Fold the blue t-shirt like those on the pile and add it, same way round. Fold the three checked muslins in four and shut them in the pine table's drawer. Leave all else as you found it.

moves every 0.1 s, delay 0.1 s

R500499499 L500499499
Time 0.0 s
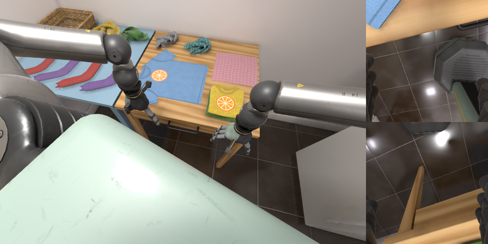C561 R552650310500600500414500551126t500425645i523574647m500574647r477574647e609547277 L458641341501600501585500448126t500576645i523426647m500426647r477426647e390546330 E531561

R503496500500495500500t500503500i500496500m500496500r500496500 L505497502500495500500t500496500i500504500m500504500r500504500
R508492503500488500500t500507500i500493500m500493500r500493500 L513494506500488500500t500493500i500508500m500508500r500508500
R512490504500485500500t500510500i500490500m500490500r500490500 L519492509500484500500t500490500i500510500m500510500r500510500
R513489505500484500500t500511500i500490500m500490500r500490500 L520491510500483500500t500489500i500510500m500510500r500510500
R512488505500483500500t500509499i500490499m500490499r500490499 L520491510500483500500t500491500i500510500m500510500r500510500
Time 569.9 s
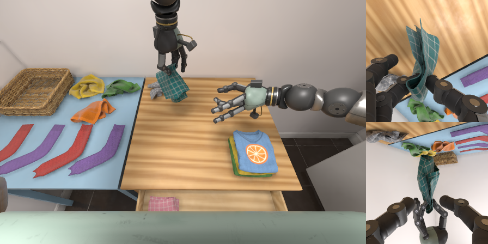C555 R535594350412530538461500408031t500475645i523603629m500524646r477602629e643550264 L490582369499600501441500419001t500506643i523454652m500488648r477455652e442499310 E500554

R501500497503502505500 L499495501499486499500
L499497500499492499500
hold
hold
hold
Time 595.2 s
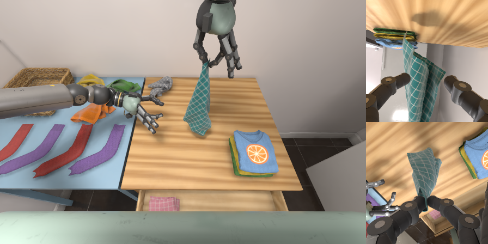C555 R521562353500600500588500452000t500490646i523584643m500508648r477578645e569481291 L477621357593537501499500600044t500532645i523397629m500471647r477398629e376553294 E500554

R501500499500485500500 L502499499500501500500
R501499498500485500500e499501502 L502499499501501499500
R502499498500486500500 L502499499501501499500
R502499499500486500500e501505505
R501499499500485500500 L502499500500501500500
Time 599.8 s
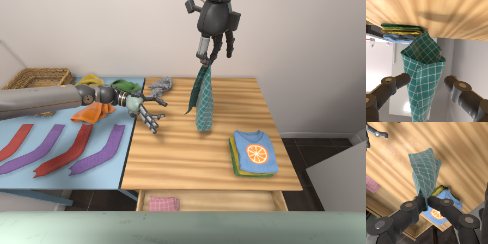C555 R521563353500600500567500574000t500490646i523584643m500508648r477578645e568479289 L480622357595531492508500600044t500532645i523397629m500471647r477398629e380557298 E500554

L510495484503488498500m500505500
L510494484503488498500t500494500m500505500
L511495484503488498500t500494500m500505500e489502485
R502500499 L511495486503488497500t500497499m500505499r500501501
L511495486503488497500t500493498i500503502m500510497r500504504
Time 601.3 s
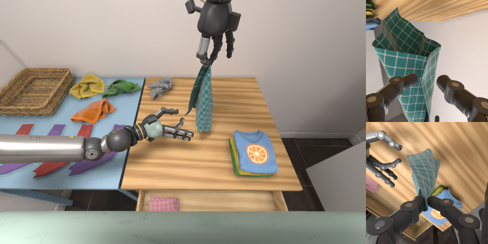C555 R521563353500600500567500574000t500490646i523584643m500508648r477578645e568479289 L497618345580515558444484582024t500522645i523404635m500481647r477399631e374573287 E500554

Li500495496
hold
hold
hold
hold
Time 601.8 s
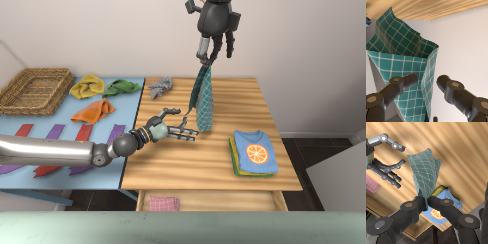C555 R521563353500600500567500574000t500490646i523584643m500508648r477578645e568479289 L499618346576514563439482578024t500522645i523398630m500480647r477399631e377576289 E500554

hold
hold
hold
hold
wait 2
L505500499
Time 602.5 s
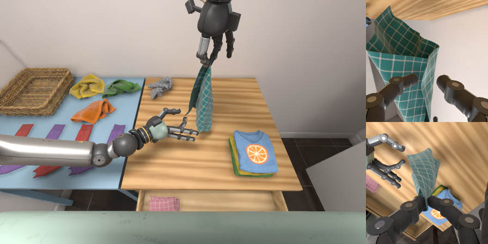C555 R521563353500600500567500574000t500490646i523584643m500508648r477578645e568479289 L499618346577514563439482578024t500522645i523397629m500480647r477399631e377576289 E500554

L509501500
L511501502
L510501504
L509501505
L509501505
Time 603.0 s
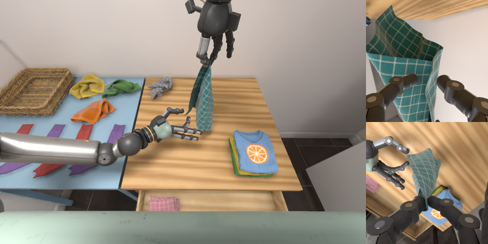C555 R521563353500600500567500574000t500490646i523584643m500508648r477578645e568479289 L503619347577514563439482578024t500522645i523397629m500480647r477399631e380578292 E500554

L509500505
L508500505
L505500503500500499500
hold
L501499499500500500500
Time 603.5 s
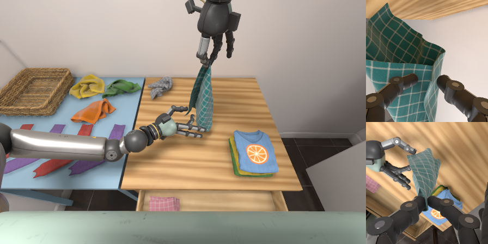C555 R521563353500600500567500574000t500490646i523584643m500508648r477578645e568479289 L507620350577513563439483578024t500522645i523397629m500480647r477399631e383579295 E500554

hold
Lt500498500m500502500r500498498
Lt500495500m500505500
Lt500495500
Lt500495500m500505500
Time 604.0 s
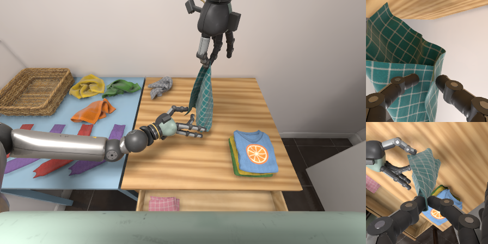C555 R521563353500600500567500574000t500490646i523584643m500508648r477578645e568479289 L507619350577513563439483578019t500520645i523397629m500483647r477400631e383579295 E500554

Lt500495500m500505500
Lt500495500m500505500
Lt500495500m500505500
Lt500495500m500505500
Lt500495500m500505500
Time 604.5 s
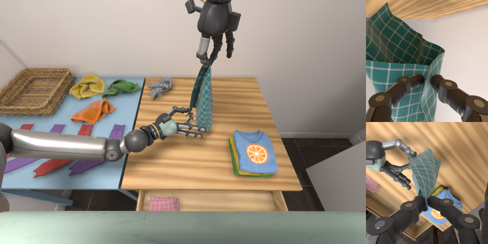C555 R521563353500600500567500574000t500490646i523584643m500508648r477578645e568479289 L507619350577513563439483578005t500513645i523397629m500490647r477400631e383579295 E500554

Lt500495500m500505500
Lt500495500m500506500
Lt500494499m500507499
Lt500493499m500507499
Lt500494498i500501500m500508497r500498498
Lt500490496i500503502m500513494r500500499
Lt500487494i500506505m500519491r500504503
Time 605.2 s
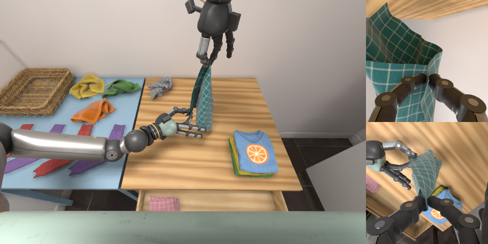C555 R521563353500600500567500574000t500490646i523584643m500508648r477578645e568479289 L507620350577513563439483578000t500510647i523398630m500493649r477400631e383579295 E500554

Li500506505r500506505
Li500506505r500505504
Li500506505r500504502
Li500507505r500503502
Li500507504r500502502
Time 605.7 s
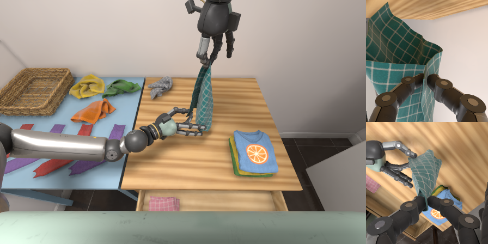C555 R521563353500600500567500574000t500490646i523584643m500508648r477578645e568479289 L507620350577513563439483578000t500508646i523406636m500493649r477409638e383579295 E500554

Li500507504r500506503
Li500507504r500503502
Li500507504r500501500
Li500507504r500496497
hold
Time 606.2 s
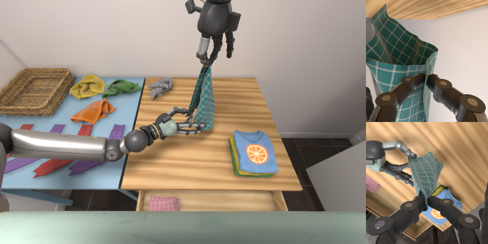C555 R521563353500600500567500574000t500490646i523584643m500508648r477578645e568479289 L507619350577513563439483578000t500507645i523416642m500493649r477416643e383579295 E500554

Li500503501
hold
Li500502500
hold
hold
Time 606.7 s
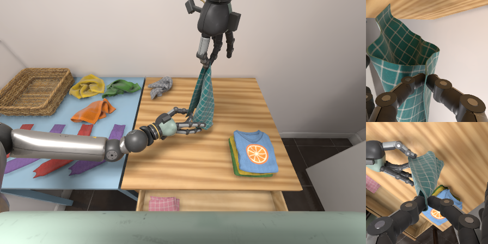C555 R521563353500600500567500574000t500490646i523584643m500508648r477578645e568479289 L507620350577513563439483578000t500507645i523422645m500493649r477416643e383579295 E500554

hold
hold
hold
hold
hold
hold
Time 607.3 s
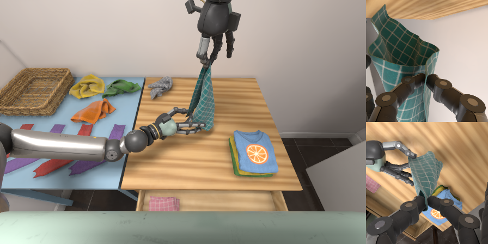C555 R521563353500600500567500574000t500490646i523584643m500508648r477578645e568479289 L507620350577513563439483578000t500507645i523423645m500493649r477417643e383579295 E500554

R502499499501499501500 L492493499497502505500
R503500498501497501500 L483486500493504509500
R503500498501497501500 L480482500492505511500e480456493
R503500499501497501500 L480483500493505511500e483458492
R504500499502497502500 L481485500493505511500e488463492
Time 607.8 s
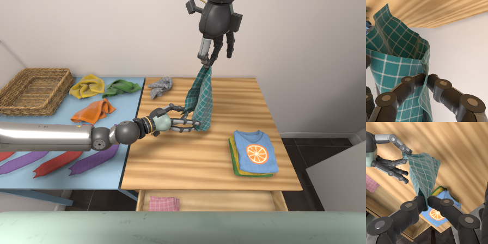C555 R521563353499600501565500576000t500490646i523584643m500508648r477578645e570479289 L501615350577526558445483582000t500507645i523423645m500492649r477417643e376567293 E500554

R504501499502497502500 L482486501493504511500
R504501498502497501500 L484485501493504511500
R504501499502497501500 L484485501493505512500
R503502499501497502500 L484485501494505512500
R504502499501497502500 L485485501494504512500
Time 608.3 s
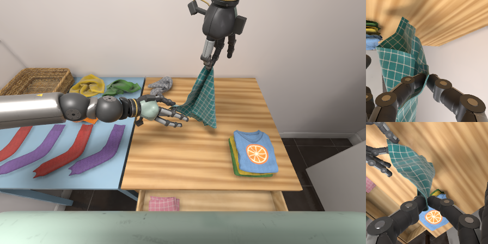C555 R523564353496600504560499580000t500490646i523584643m500508648r477578645e574479288 L491608351574549546456483588000t500507645i523423645m500492649r477417643e371549288 E500554

R504503498502497501500 L486484501494505513500
R504503498502497501500 L488483501494505513500
R504503499502497501500 L489483501495505512500
R504503499502497501500 L489483501496505512500
R503504498501497502500 L490483501496504513500e513473509
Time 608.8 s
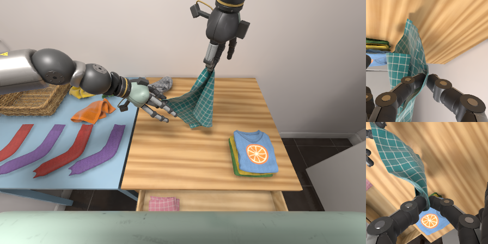C555 R524566353494600507556498583000t500490646i523584643m500508648r477578645e578480288 L483600352565567535466484593000t500507645i523423645m500492649r477417643e373536289 E500554

R503504498501497502500 L491483501496504513500e516472510
R504505499502497501500 L493482501496505513500e517473510
R504505499502497501500 L493482501496505513500e519475511
R503505499502497501500 L494482500497505513500e520475510
R503506498502497501500 L495483500497504512500e522474509
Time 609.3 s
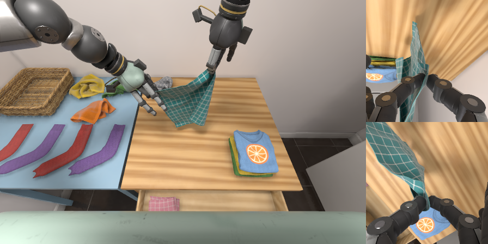C555 R525568353491599509550497586000t500490646i523584643m500508648r477578645e582481287 L477590353548584523480485597000t500507645i523423645m500492649r477417643e380522293 E500554

R503506498502497501500 L496482501498504513500e524474510
R504506498502497502500 L497482500498505513500e527475510
R504507499502497501500 L499482500498505513500
R503507499502497501500 L500482500499505513500
R503507499502497501500 L500482500499505513500
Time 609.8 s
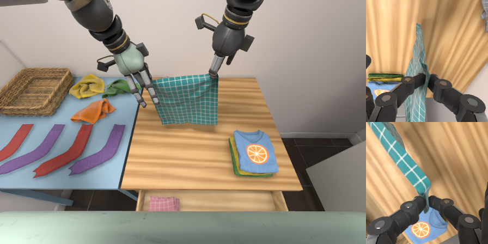C555 R527572353488599512545494589000t500490646i523584643m500508648r477578645e586482287 L474581353529594516492486599000t500507645i523423645m500492649r477417643e393508297 E500554

R503507498501497501500 L500484500499504512500
R502504498501498501500 L501490499500502507500
hold
L499499499
L499499499500500500500
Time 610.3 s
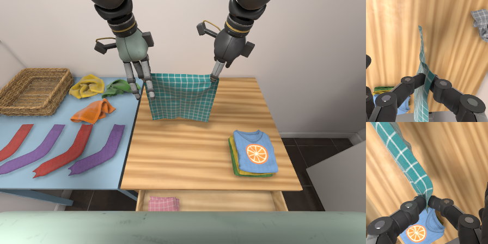C555 R528575353486598514542493591000t500490646i523584643m500508648r477578645e589484288 L473575353514598514500486599000t500507645i523423645m500492649r477417643e403499298 E500554

hold
hold
hold
R500499499
hold
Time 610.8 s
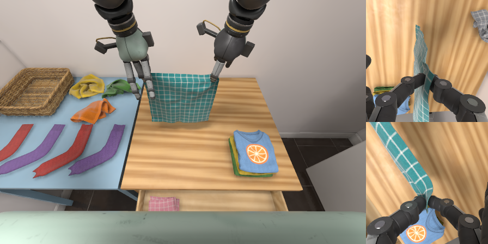C555 R528575353486598514542493591000t500490646i523584643m500508648r477578645e589484288 L474575353514598514500486599000t500507645i523423645m500492649r477417643e404499298 E500554

hold
hold
hold
hold
hold
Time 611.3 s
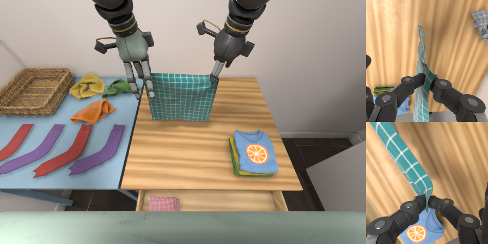C555 R528575353486598514542493591000t500490646i523584643m500508648r477578645e589484288 L474575353514598514500486599000t500507645i523423645m500492649r477417643e404499298 E500554

L499500499
hold
hold
hold
hold
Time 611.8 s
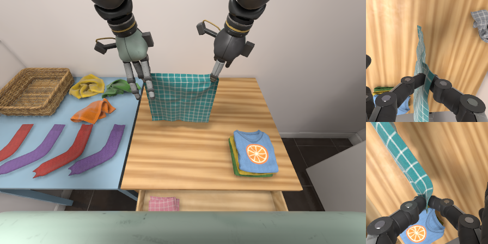C555 R528575353486598514542493591000t500490646i523584643m500508648r477578645e589484288 L473575353514598514500486599000t500507645i523423645m500492649r477417643e404499298 E500554

R501507506502501500500 L500507506502500500500
R501514513503502500500 L500515513503499500500
R500518516504502500500 L499519516504498500500
R500518516504501500500 L500518516505499500500
R500517515504501500500 L500517514504499500500
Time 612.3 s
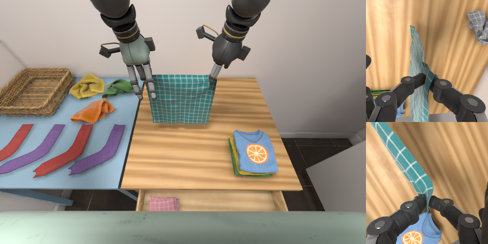C555 R528579358486598517543491590000t500490646i523584643m500508648r477578645e588486292 L473580358514598517499483599000t500507645i523423645m500492649r477417643e404502301 E500554

R500516515504501500500 L500515514504499500500
R501516515504501500500 L500515515504499500500e505507508
R501516516504501500500 L500515517504499500500e506507508
R501515517504500500500 L500515517504500500500e506509509
R500515516504500500500 L500516516503500500500
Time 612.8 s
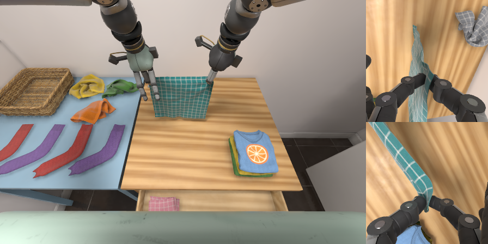C555 R528590368487596525545484588000t500490646i523584643m500508648r477578645e586491298 L473590368513596525497475597000t500507645i523423645m500492649r477417643e406506305 E500554

R500514509 L500514508503499500500
R500513499502500501500 L500513498
R500511487 L500512488
R501511479501500500500e510507502 L500511480501500500500
R501510477e513511504 L500510477
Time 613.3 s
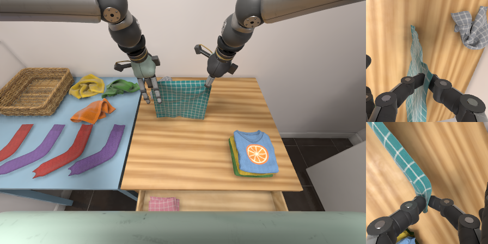C555 R528598370486595529545480587000t500490646i523584643m500508648r477578645e586495301 L473598370513595529496472596000t500507645i523423645m500492649r477417643e406511307 E500554

R500511478e511509503 L500511478
R500512479 L500511478
R500512478 L500511478
R500511477 L500511477
R500510477499500500500 L500511477
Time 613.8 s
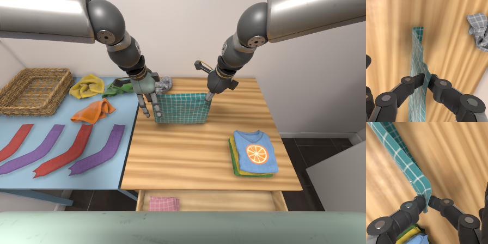C555 R528604360486595529545480587000t500490646i523584643m500508648r477578645e592498302 L473604360513595529496471596000t500507645i523423645m500492649r477417643e401513306 E500554

R500511478e506509503 L500511478499500500500
R501512478498500500500e509514506 L500512479498501500500e498503500
R501512478498500500500e507512505 L500512479498501500500e499502500
R500512479498500500500 L500511479498500500500
R499512478 L500512477498500500500
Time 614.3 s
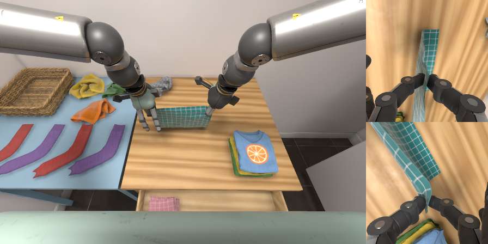C555 R528611348486595527545482587000t500490646i523584643m500508648r477578645e596502303 L473611349513595528497472596000t500507645i523423645m500492649r477417643e399515306 E500554

R500511478499500500500e505511505 L500511478
R500511478498500500500e508516507 L499511478499500500500
R501512478498500500500e505514507 L500512478498500500500
R501512479498500500500 L500512478497501500500
R500511478497500500500 L500511479497501500500
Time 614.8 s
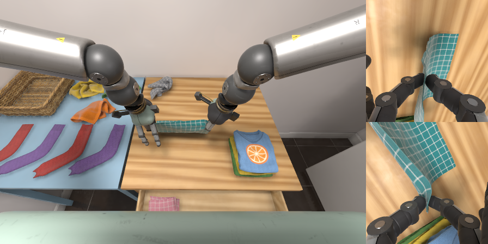C555 R528619336486596524545485588000t500490646i523584643m500508648r477578645e598508305 L473619336513596525497476597000t500507645i523423645m500492649r477417643e398518307 E500554

R499511477496500500500 L500511478496500500500
R500511477496500500500 L500511477496500500500
R501511478497500500500e501512505 L500511478497501500500
R500511479497500500500e504517507 L500511478497501500500
R500510478496500500500e502516506 L500510478496500500500
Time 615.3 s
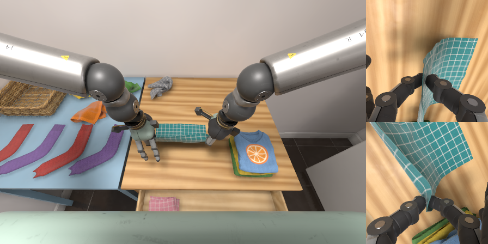C555 R528625324486597518545490589000t500490646i523584643m500508648r477578645e598512308 L473626324514597518498482598000t500507645i523423645m500492649r477417643e398521308 E500554

R501510480497500500500 L500509480497500500500
R500506487498500500500 L500506487
L500502495499501500500
hold
R500499499 L500499499
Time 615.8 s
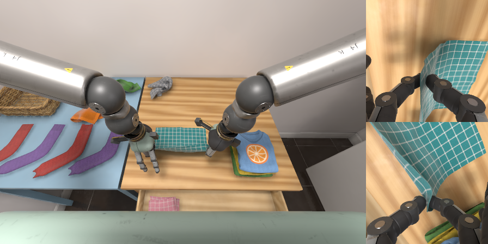C555 R528629316486598514545494589000t500490646i523584643m500508648r477578645e599517310 L473630316514598514498486599000t500507645i523423645m500492649r477417643e398524310 E500554

hold
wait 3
R499500499
hold
hold
hold
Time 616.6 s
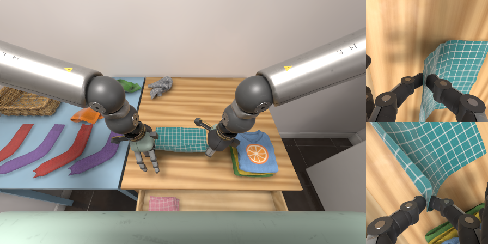C555 R528630316486598513545494589000t500490646i523584643m500508648r477578645e598517310 L473630316514598514499486599000t500507645i523423645m500492649r477417643e398524309 E500554

hold
R500500507 L500500508498500500500
R500501516499500500500 L500502516496500500500e500501500
R500501519498500500500 L500502519496500500500
R500501518 L499502519496500500500
R500503517499500500500 L499503517495501500500
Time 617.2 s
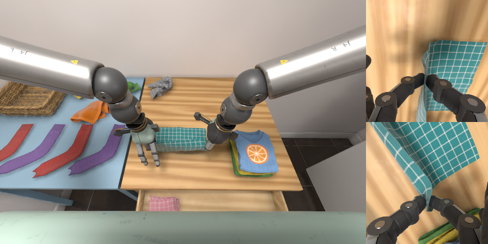C555 R527630323486598512545496589000t500490646i523584643m500508648r477578645e599518310 L473630323514599508499492600000t500507645i523423645m500492649r477417643e398524309 E500554

R500505516 L500505517495501500500
R500506516499500500500 L500507517494501500500
R500507516499500500500 L500508517494501500500
R500508516499500500500 L500507517494500500500
R500508516499500500500 L500507516494500500500
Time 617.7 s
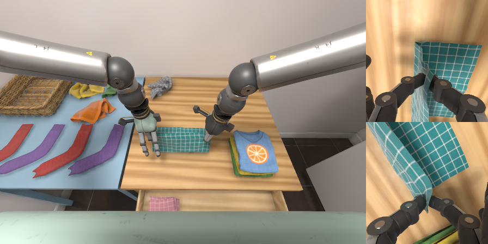C555 R527633332486599509545498589000t500490646i523584643m500508648r477578645e598521312 L473634333514599497500503600000t500507645i523423645m500492649r477417643e400527312 E500554

R500508515499500500500 L500508516495501500500
R500509514499500500500e492505506 L500509516495501500500e514505509
R500510514499500500500 L499511515494501500500
R500511513499500500500 L499512514495501500500
R500513513499500500500 L500513513495500500500
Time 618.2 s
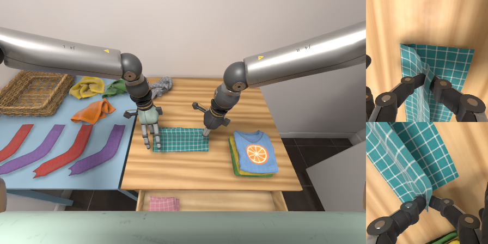C555 R527639341486599507545500589000t500490646i523584643m500508648r477578645e595525315 L472640342514598486502514599000t500507645i523423645m500492649r477417643e407531316 E500554

R500512513499500500500 L500512513495500500500
R500512512499500500500 L500512513495501500500
R500511511499500500500 L500511512496501500500
R500507506 L500507507
L500501502499500500500
